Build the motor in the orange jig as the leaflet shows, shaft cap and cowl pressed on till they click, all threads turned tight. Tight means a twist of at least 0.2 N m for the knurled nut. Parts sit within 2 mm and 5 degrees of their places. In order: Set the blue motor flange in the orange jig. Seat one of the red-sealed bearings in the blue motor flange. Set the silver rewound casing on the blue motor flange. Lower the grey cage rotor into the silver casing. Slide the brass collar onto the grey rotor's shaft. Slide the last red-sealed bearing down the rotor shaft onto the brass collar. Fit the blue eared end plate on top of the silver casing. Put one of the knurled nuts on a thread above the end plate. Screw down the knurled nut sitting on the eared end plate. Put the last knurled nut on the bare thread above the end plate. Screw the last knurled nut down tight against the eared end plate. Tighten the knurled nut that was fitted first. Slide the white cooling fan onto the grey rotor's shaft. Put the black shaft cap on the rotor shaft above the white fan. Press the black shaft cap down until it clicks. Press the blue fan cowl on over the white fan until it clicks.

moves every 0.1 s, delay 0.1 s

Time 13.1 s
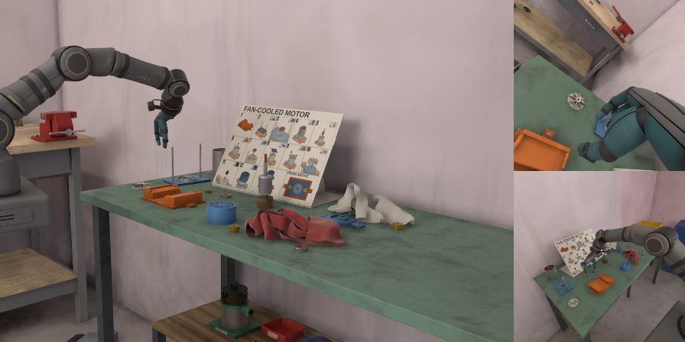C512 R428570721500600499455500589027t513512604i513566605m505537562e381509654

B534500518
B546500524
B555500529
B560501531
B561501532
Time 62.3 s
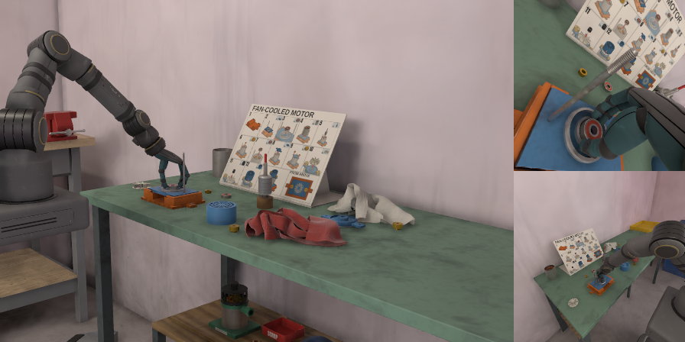C512 R438599706499600500595500531033t513516605i520561605m505562605e366501659

Rt500497500m500503500
hold
R500497499
R500494499m500499500
R500490499
R501489500
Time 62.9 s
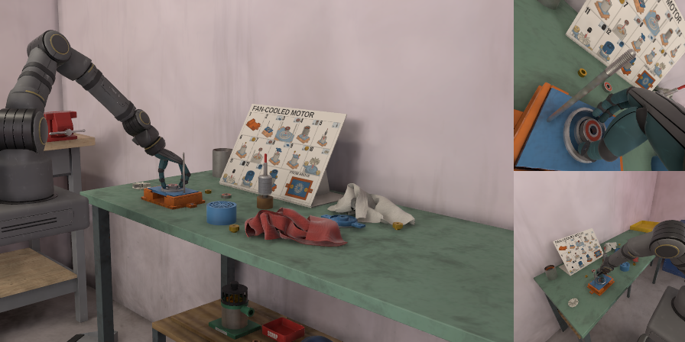C512 R438598705499600500595501531040t513513605i520565605m505566605e366501658

R501490500
hold
hold
hold
hold
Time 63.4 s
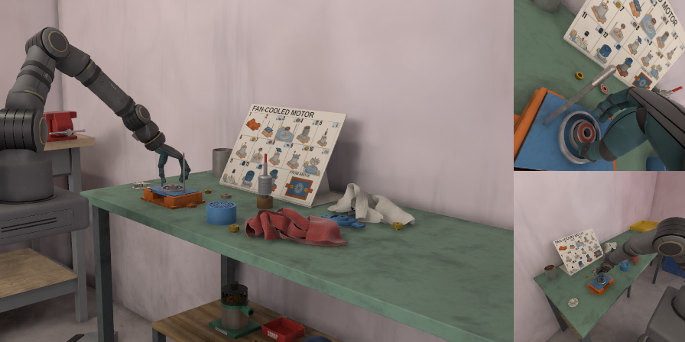C512 R438595706499600500595501531040t513513605i520565605m505566605e366499657

Rt500506500i500495500m500495500
Rt500512500i500489500m500489500
Rt500512500i500488500m500489500
Rt500502499i500499500m500499500
Rt500506498i500497499m500498499
Rt500503500i500497500m500496500
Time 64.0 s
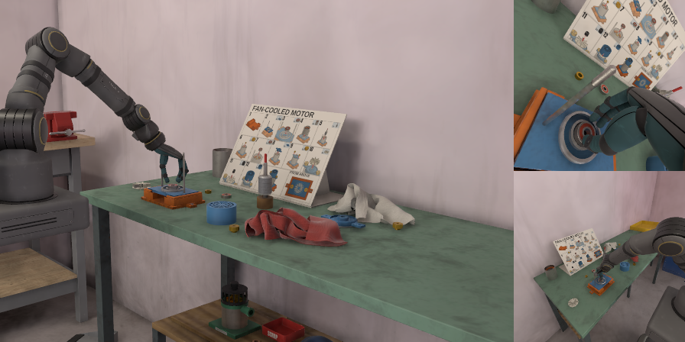C512 R438595706499600500595501531021t513523604i520556605m505557605e366499657

Rt500502500i500497500m500498500
Rt501504499i499497499m500498499
Rt500501500i500499500m500498500
Rt500502500i500499500m500499500
Rt500498501m500500501
Rt500500501
R501502499t500504499i500498500m500498500
R502507499t500501500i500501500m500499500
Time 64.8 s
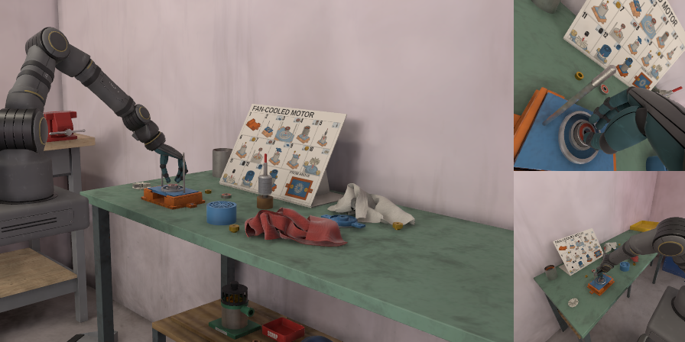C512 R438595706499600500595501531013t513527604i520552605m505553605e366499657

R502511499t500499500i500501500m500499500
R502512499
R501513499
R500516499
R500516499499500500500t500502500
